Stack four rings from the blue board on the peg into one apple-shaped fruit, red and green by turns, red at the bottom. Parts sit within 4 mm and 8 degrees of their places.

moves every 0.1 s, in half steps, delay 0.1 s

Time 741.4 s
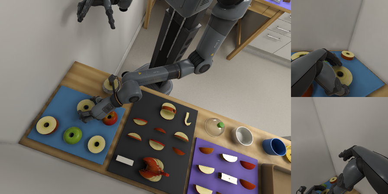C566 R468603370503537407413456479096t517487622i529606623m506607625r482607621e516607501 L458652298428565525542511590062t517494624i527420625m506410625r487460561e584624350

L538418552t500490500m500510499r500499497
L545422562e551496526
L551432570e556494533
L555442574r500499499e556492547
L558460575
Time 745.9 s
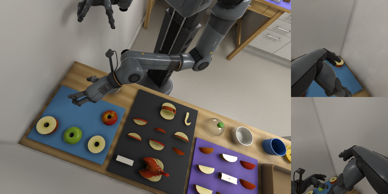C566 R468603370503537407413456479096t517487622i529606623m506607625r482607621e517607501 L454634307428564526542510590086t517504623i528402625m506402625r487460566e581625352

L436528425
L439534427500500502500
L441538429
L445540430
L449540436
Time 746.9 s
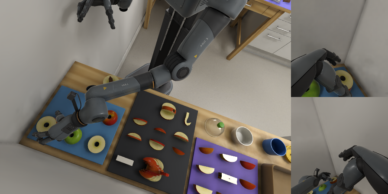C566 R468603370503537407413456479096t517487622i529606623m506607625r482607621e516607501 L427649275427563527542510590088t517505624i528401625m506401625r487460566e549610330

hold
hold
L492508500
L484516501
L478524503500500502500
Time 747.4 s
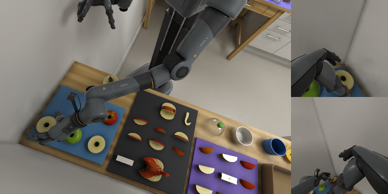C566 R468603370503537407413456479096t517487622i529606623m506607625r482607621e516607501 L426650275427563527542511590088t517505624i528401625m506401625r487460566e547610330

L476530503t500499500i500502500m500502500
L482528503t500494500i499507500m500508500
L492522502t500490500i499511500m500512500
L500514500t500491500i499510500m500512500
Lt500492499i499509500m500505500
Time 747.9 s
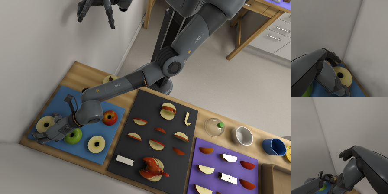C566 R468603370503537407413456479096t517487622i529606623m506607625r482607621e516607501 L421657275426562527542511590074t517499624i528408625m506409625r487460566e539606331

Lt500505500i500503500m500499500
Lt500502500i500498500m500501500
Lt500497500i500499500m500503500
Lt500490500i500502499m500505499r500500498
L500496502t500488500i500504499m500506499r500500497
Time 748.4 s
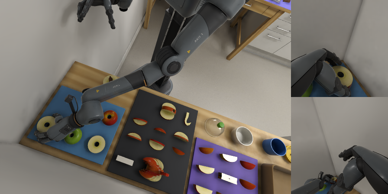C566 R468603370503537407413456479096t517487622i529606623m506607625r482607621e516607501 L421657275426562527542511590070t517499624i527414625m506411625r487460566e539605331

L506484506t500490500i500503500r500500497
L517470513t500490500i500503500m500509499r500500497
L535454526i500503500m500510499r500500497
L552442542r500500497
L567440553t500491500i500502500m500510499r500500497e593548528
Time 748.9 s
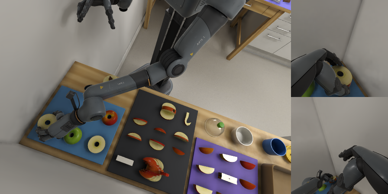C566 R468603370503537407413456479096t517487622i529606623m506607625r482607621e516607501 L426650280427563527542511590063t517495624i527420624m506411624r487460561e551614335

L573446561
L575452565r500499498
L575456565
L575460567
L577464570500502500500r500499499
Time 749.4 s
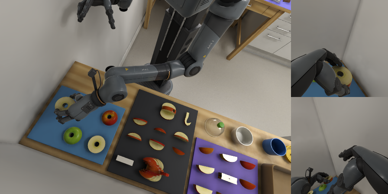C566 R468603370504537407413456479096t517487622i529606623m506607625r482607621e516607501 L444638294426562526541511590062t517495624i526421624m506412624r487459558e571622344

L579468570e582508546
L579472570e582502548
L577476570e581498554
L577482570e581492558
L575490571e581484562
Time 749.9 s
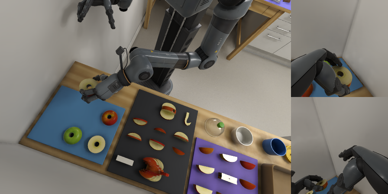C566 R468603370503537407413456479096t517487622i529606623m506607625r482607621e516607501 L468629314426562526541511590062t517495624i526421624m506412624r487458557e596624361

L571498565e575478563
L554504552e558478549
L536510534e540482532
L515508517500500500500e521490515
L502504506500500500500e506496504
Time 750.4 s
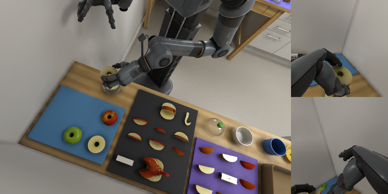C566 R468603370503537407413456479096t517487622i529606623m506607625r482607621e516607501 L483629327426562526542511590062t517495624i526421624m506412624r487458557e609619373

hold
L500502500
hold
L498504506
L496512510
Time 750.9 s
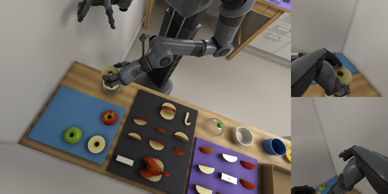C566 R468603370503537407413456479096t517487622i529606623m506607625r482607621e516607501 L483630328426562526542511590062t517495624i526421624m506412624r487458557e610619373

L498520508
L500526504
L500534502
L500542500
L500548500
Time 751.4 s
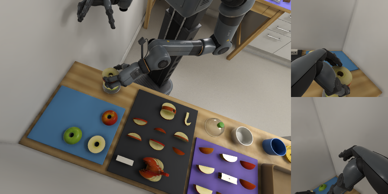C566 R468603370503537407413456479096t517487622i529606623m506607625r482607621e516607501 L482637329426562527542511590062t517495624i526421624m506412624r487458557e610619376

L500550500
L502544500
L504532500t499493500m500507499r500499499
L506518498t500498500m500502500r500499500
Lt500501500i500499500m500499500r500501500
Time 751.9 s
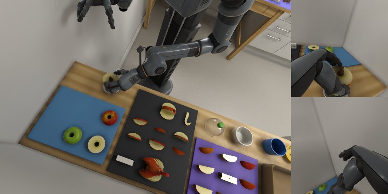C566 R468603370503537407413456479096t517487622i529606623m506607625r482607621e517607501 L482647329426562527542511590062t518494624i527421625m506411624r486457557e609619378

L504502498t500502500i500499500m500499500r500501501
Lt499502500i500498500m500498500
Lt499502500i500497500m500498500
Lt499505500i501492500m500495500r500500501
Lt500509500i501484500m500491500r500501505
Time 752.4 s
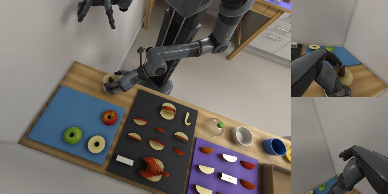C566 R468603370503537407413456479096t517487622i529606623m506607625r482607621e516607501 L483648329426562527542511590070t517499624i527416625m506407625r487458558e609619378

Lt500507500m500494500r500502506
Lt500503500r500501506
L498498500r500500504
L492486500r500500503
L484470497
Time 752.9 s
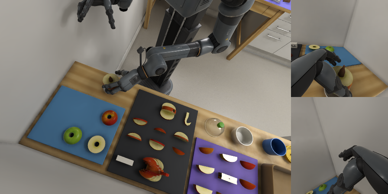C566 R468603370503537407413456479096t517487622i529606623m506607625r482607621e516607501 L482648329427562527542511590087t517505624i528403625m506402625r487460565e609619378

L469450487
L457438476t500499500m500501500
L448442456500498500500t500497501i500502501m500502500
L445456436500494500500t500499500i500501500e441520431
L448476420500490498500t500499500i500502500e441514429
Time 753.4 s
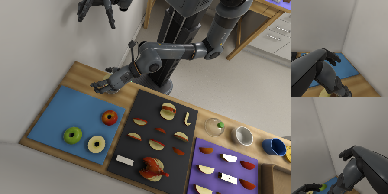C566 R468603370503537407413456479096t517487622i529606623m506607625r482607621e516607501 L472634322426562526541511591084t517504624i528403625m506403625r487460566e600623371

L456496410500488498500t500495500i500503500m500502500r500500498e439508443
L462512410500486500500t499499499i500500499m500501500r500500501e446504448
L466522409500486500500t499499500i500501500m500502500r500499500e452500454
L472532407498486498500t500502499i500499500m500501500r500500501e450498464
L474538409498486498500t500501500e452496464
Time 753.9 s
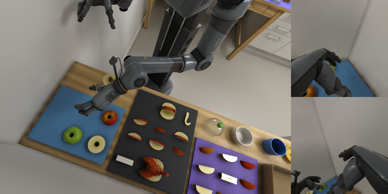C566 R468603370503537407413456479096t517487622i529606623m506607625r482607621e516607501 L460636295424563516529511595080t517501624i528405625m506405625r487459566e582624352

L476544411500486498500e460492458
L480546413500486500500e458490462
L484548417498488500500e455488472
L487548427498490498500e453488478
L489538446e463490482
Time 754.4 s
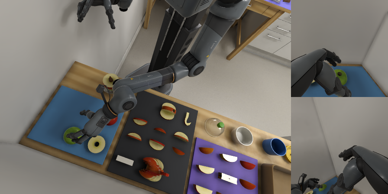C566 R468603370503537407413456479096t517487622i529606623m506607625r482607621e517607501 L454648271424564507519511598081t517502624i528405625m506405625r487460567e570621342

L492528464500496500500e475494487
L497514482e488498495
hold
hold
hold
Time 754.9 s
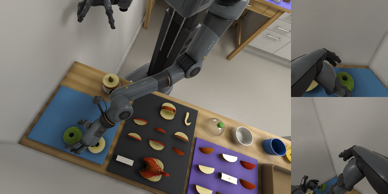C566 R468603370503537407413456479096t517487622i529606623m506607625r482607621e516607501 L453651266423564506517511598081t517502624i528405625m506405625r487460567e567621340

L492508500
L484518501e484496497
L476526501e476492493
L474532499t500499500i500503500m500503500e468492499
L480530501t500493500i499508500m500508500e468496505
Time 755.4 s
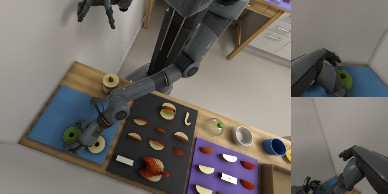C566 R468603370503537407413456479096t517487622i529606623m506607625r482607621e516607501 L449655267424564506517511598080t517502624i528405625m506405625r487460567e564620340

L492526502t500490500i499512500m500512500e480498509
Lt500490500i499512500m500512500e492500504
L502512500t499490500i500505500m500505500
Lt499491500i500504500m500505500
Lt499501500i500501500m500501500
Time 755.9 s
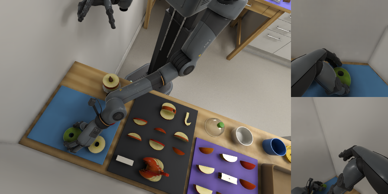C566 R468603370503537407413456479096t517487622i529606623m506607625r482607621e516607501 L447658267423564506517512598060t518492624i527419625m506413625r487460567e559619341

Lt499497500i500503500m500504500r500500499
Lt499492499i500505499m500507499r500500497
Lt499490499i500505499
Lt499488499i500506500m500510499r500500497
Lt499488499i500506500m500512499r500500497
Lr500500497
L502508502t500488499m500513499r500500497
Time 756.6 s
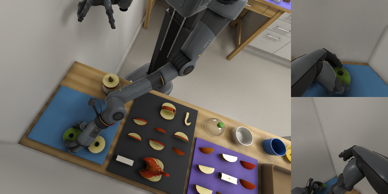C566 R468603370503537407413456479096t517487622i529606623m506607625r482607621e516607501 L447658266423564506517512598053t518489624i526425625m506413625r487460562e559619341

L504498508t500487499i500505499r500500497
L509482516502500498500
L517460531r500499498e548510498
L526444549500504500500e566510501
L537442562500508500500
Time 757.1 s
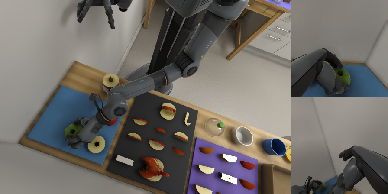C566 R468603370503537407413456479096t517487622i529606623m506607625r482607621e516607501 L450653271424564506517511598051t517489624i526427624m506415625r487459558e564621341

R502500500 L543442568500512500500r500499499
L545448572500514500500
L544452576500516500500
L544456578502516500500e576494502
L546458580502516500500e574490503
